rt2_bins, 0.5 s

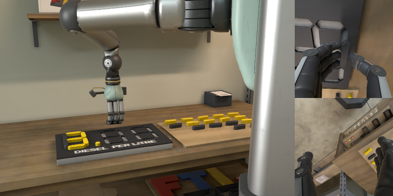R 397 -144 277, 0 0 -100, 0 100 0, 126, tips 0 -75 145, 23 74 147, 0 74 147, -23 74 147. L 348 600 76, -1 0 -100, 81 58 0, 11, tips 0 16 144, 23 -13 147, 0 -13 147, -23 -13 147. Base. Camera -683 144 425, 93 28 -23, 29 -96 -1

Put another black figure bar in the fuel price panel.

0 128 128 128 128 128 128 0 128 128 128 128 128 128 128 128 128 128 128 128 121 135 119 128 128 133 255 128 128 128 128 128 128 128 128 128 128 128 128 128 128 128
